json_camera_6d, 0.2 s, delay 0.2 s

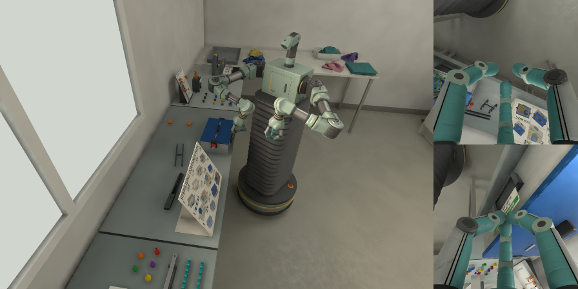R 126 -97 1782, -30 61 73, -92 -37 -7, 0, tips 0 -9 147, 7 4 146, -6 4 146. L 337 -50 1521, -8 69 72, 72 54 -43, 24, tips 0 20 147, 18 -10 147, -18 -10 147. Base. Camera 1143, 2 -78 -63
{"right": {"position": [0.126, -0.097, 1.782], "rotation": [-0.229, 0.697, -0.679, -0.925, -0.374, -0.073], "gripper": 0.000, "thumb": [0.000, -0.009, 0.147], "index": [0.007, 0.004, 0.146], "middle": [-0.006, 0.004, 0.146]}, "left": {"position": [0.337, -0.050, 1.521], "rotation": [0.684, -0.483, 0.547, 0.724, 0.537, -0.432], "gripper": 0.024, "thumb": [0.000, 0.020, 0.147], "index": [0.018, -0.010, 0.147], "middle": [-0.018, -0.010, 0.147]}, "base": [0.000, 0.000, 0.000]}

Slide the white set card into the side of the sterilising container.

{"right": {"position": [0.123, -0.090, 1.775], "rotation": [-0.224, 0.686, -0.692, -0.924, -0.374, -0.072], "gripper": 0.001, "thumb": [0.000, 0.005, 0.139], "index": [0.000, -0.006, 0.140], "middle": [0.000, -0.006, 0.141]}, "left": {"position": [0.337, -0.050, 1.521], "rotation": [0.684, -0.483, 0.547, 0.725, 0.536, -0.433], "gripper": 0.024, "thumb": [0.000, 0.019, 0.147], "index": [0.017, -0.011, 0.147], "middle": [-0.018, -0.010, 0.147]}, "base": [0.000, 0.000, 0.000]}
